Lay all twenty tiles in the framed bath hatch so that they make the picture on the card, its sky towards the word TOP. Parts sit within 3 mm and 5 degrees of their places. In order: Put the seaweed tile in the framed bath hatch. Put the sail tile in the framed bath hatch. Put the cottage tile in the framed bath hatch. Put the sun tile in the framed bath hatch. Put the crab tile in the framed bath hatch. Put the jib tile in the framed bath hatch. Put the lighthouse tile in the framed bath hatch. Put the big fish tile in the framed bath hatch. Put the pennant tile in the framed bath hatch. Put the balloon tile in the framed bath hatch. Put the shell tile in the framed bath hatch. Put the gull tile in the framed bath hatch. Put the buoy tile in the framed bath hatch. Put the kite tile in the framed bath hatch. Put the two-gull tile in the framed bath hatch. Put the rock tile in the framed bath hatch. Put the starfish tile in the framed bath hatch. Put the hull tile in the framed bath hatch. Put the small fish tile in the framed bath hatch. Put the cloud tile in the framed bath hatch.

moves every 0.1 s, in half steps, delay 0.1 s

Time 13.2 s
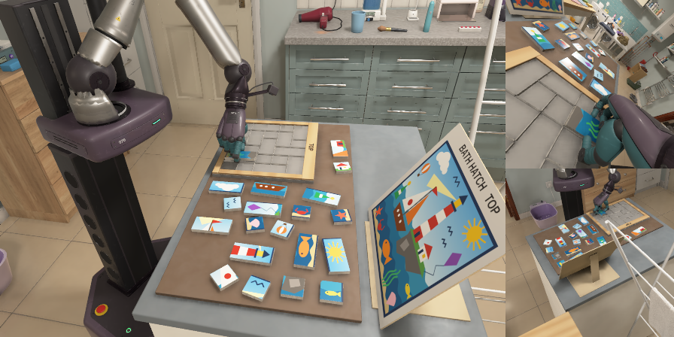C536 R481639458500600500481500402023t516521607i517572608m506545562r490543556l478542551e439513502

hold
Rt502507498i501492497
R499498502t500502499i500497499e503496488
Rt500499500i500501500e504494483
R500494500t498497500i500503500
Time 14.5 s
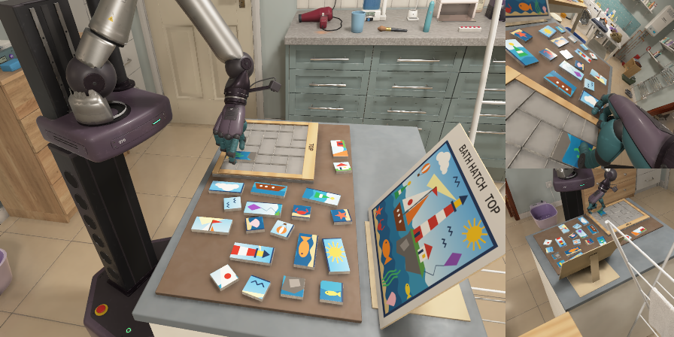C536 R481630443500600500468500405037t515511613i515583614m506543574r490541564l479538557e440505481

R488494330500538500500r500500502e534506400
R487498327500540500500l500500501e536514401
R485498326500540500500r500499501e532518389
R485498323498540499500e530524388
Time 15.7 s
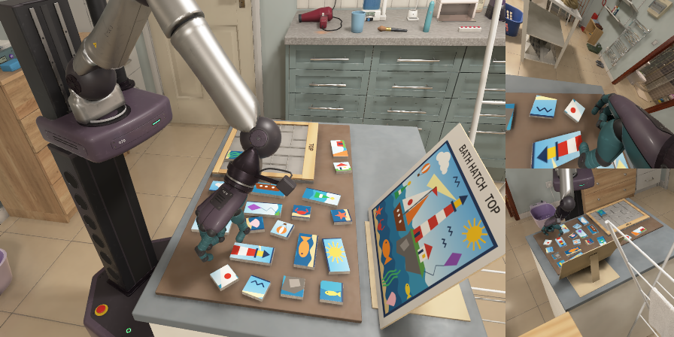C536 R476635364500600500419500442037t515511613i515583614m506543574r490540566l479539559e450522425

R493518449
hold
hold
hold
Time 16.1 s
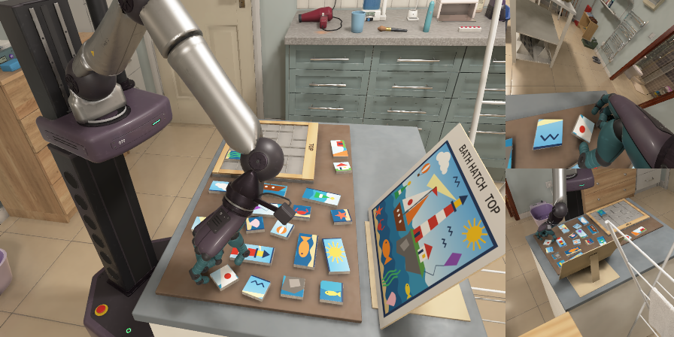C536 R475638358500600500416501445037t515511613i515583614m506543574r490540566l479539559e450526420

hold
R500518500t501504495i501495493
R503534499t501505493
R503536499500498500500i501495496
R502522501t501503497i501496499
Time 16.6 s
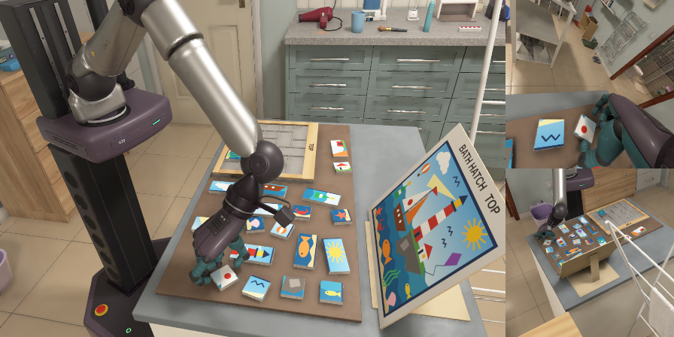C536 R476641357500600500416500445030t516516608i516578608m506543574r490540566l479539559e451528419

Rt501505499i500495500
Rt501505500i500495500
Ri500495500
Rt500499500i500499499
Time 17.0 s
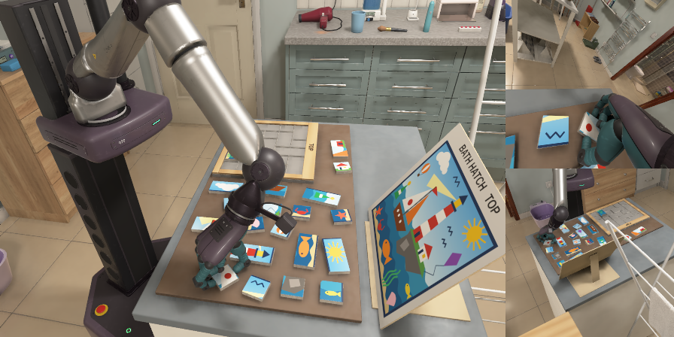C536 R476643357500600500417500445023t516520607i516573608m506543574r490540566l479539559e451529419

R497498501t500503499i501495498m500500498r500500498l500501499
R498494499t500507498i501492497m500500497r500500497l501500497
R498482499t500509498i501492497m500500497r500500497l501501497
R499470502500498500500t501509498i502491497m500500497r500500497
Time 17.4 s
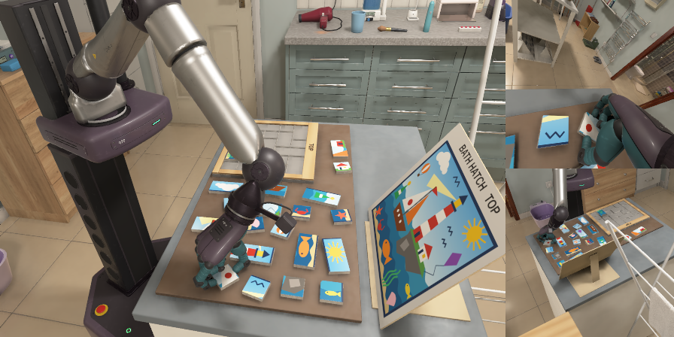C536 R476642357500600500417500445022t516520606i517572607m506543571r490540563l479539556e451528419

R502460518500486500500t501510497m500500497r500500497l501501498
R506456541500468500500i501490497m500500497r500500497l500500498
R515456573500438500500m500500497r500500497l500500498e477428566
R521460604500412500500
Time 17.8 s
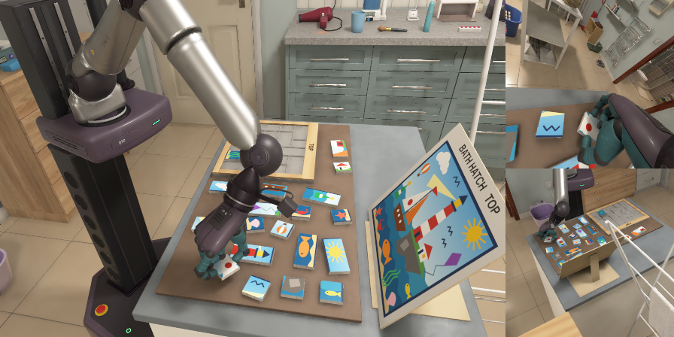C536 R477636362500600500426500433022t517521606i517572607m506543567r491540560l479540554e448521424

R527466632499388502500t500509498m500500497r500501498l500501498
R530472648499374502500
R533482658500366500500
R534490661500364500500m500501498r499501498l500501499e456440593
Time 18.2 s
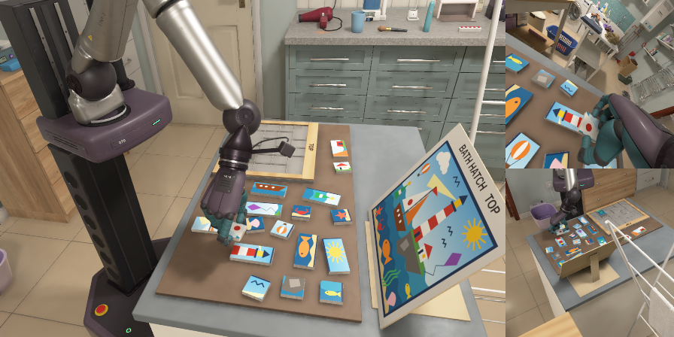C536 R482631383500600499481499402022t517521607i517572607m506543565r491541558l479541552e442507439

R529496650501374498500e465454583
R523498637503388499500e473468569
R518500626503396502500t500510497m500501499r500502499e465474527
R519502624503398502500e453480473
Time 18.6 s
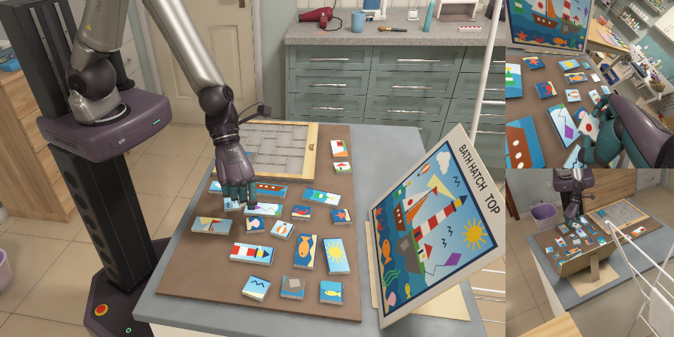C536 R488630406500600499545499411023t517521607i517572607m506545563r490542556l478542551e436501450

R521500626502394501500e447486440
R527498632501386498500e449494422
R532496642501376498500e454504411
R535496652501366498500
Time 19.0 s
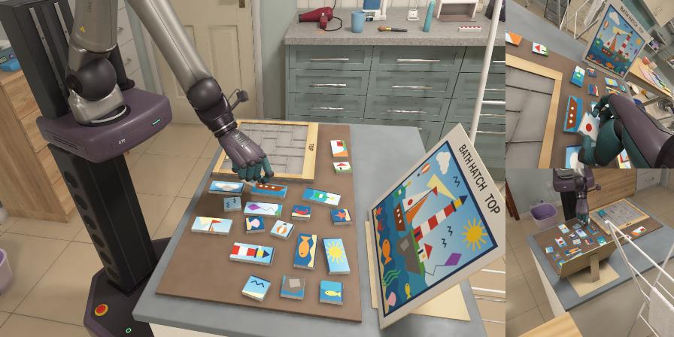C536 R491631426499600500588501452023t516521607i517572608m506545562r490543556l478542551e429500440

R536494657502362497500
R538494658502362497500
R539492657502362497500
R539492657502362497500
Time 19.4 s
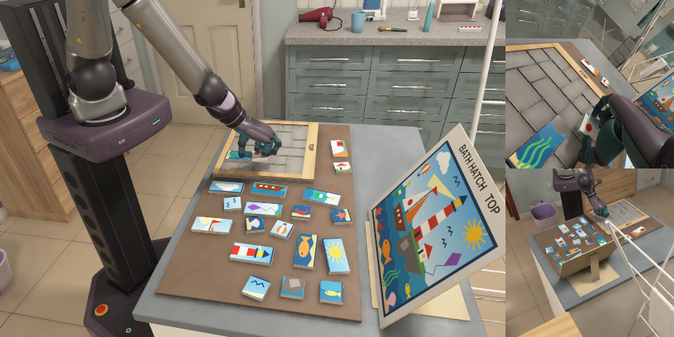C536 R497631452498600499597502525023t516521607i517572608m506545562r490543556l478542551e427505425

R540494655503360495500
R537500648503366495500
R537510638503376495500
R530518617504396498500
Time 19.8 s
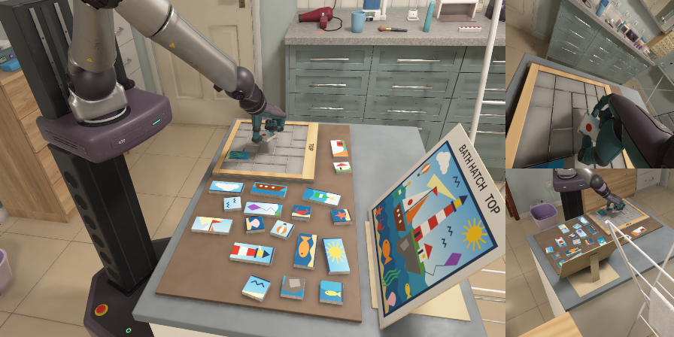C536 R502632476499600499554502584023t516521607i517572608m506545562r490543556l478542551e438521412

R523522591504422498500
R514518558503450499500
R506510531
R501504513501488498500
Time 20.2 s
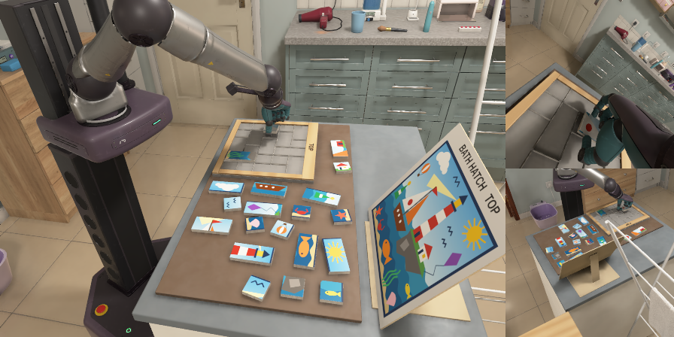C536 R506635488500600499522501598023t516521607i517572608m506545562r490543556l478542551e449533412

hold
hold
hold
R498500499
R497508498
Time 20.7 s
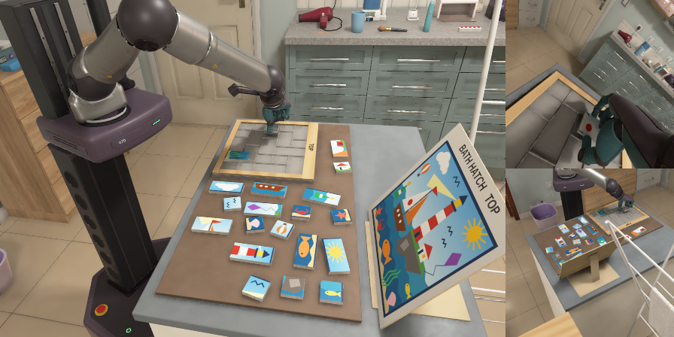C536 R506636488500600500520500598023t516521607i517572608m506545562r490543556l478542551e450534412

R497516498
R496520499
R496518499
hold
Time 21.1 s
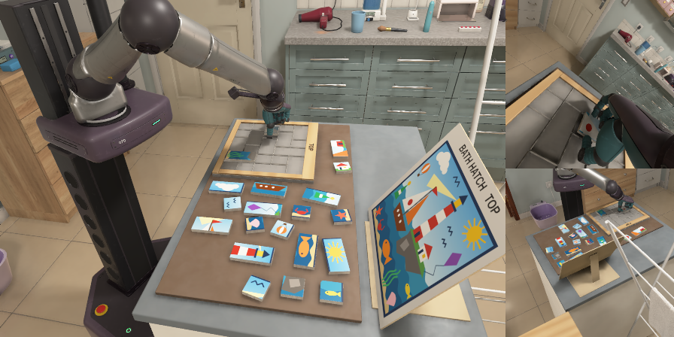C536 R506638488500600500520500598023t516521607i517572608m506545562r490543556l478542551e451536411

hold
hold
hold
Rt500507498i501492498
R498496499t500503499i500497499
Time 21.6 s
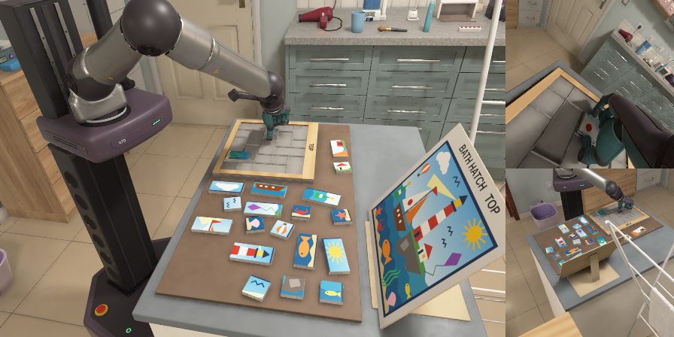C536 R505639488500600500520500598023t516521607i517572608m506545562r490543556l478542551e451536411

Rt500499500i500501500
R498492499t498497500i499503500
R497484501t499495501i500505500
R499474497t497489508i499508506m500499505r500498504l500499501
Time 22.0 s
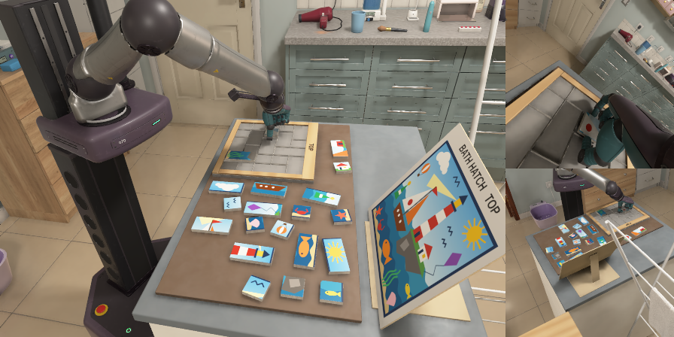C536 R506638488500600500520500598028t515518607i516576608m506545562r490543556l478542551e450535411

R510464485500512500500t500492506i499508506m500498507l501498505
R530458467500526500500t500496503i499504504m500499508r500498507l500499504
R559458438500552500500m500500506r500500504l500499502
R584464412500574500500t500501500m500500504r500500503l500500502
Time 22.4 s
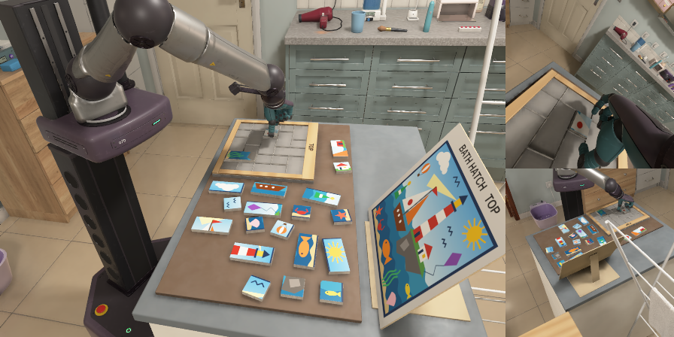C536 R510633484500600500531500595038t515510613i515583614m506544571r490541562l478540555e447531412

R606478390500592500500m500500503r500500502
R620494376500604500500r500500502
R629510367500612500500r500500502l500500502
R630520366499614497500
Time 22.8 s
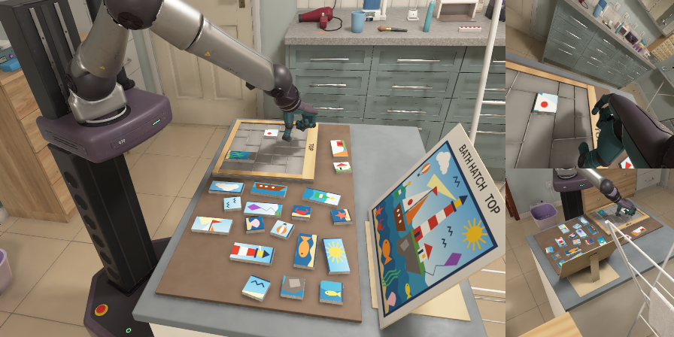C536 R527631466498600500575501566037t515511613i515583614m506544574r490541565l478540557e446524417

R625524370499608497500r500499501
R614524382498598496500l501500501
R591522405498578496500
R566518431498558496500
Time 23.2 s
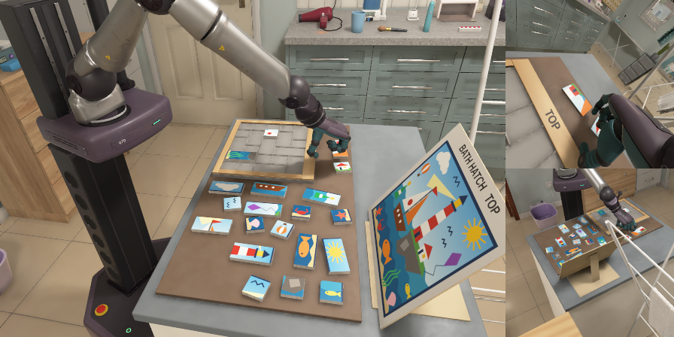C536 R546636447499600501599501517037t515511613i515583614m506544574r490540566l479540559e456523433

R538512458497536498500l500499501
R518506481497518498500
hold
hold
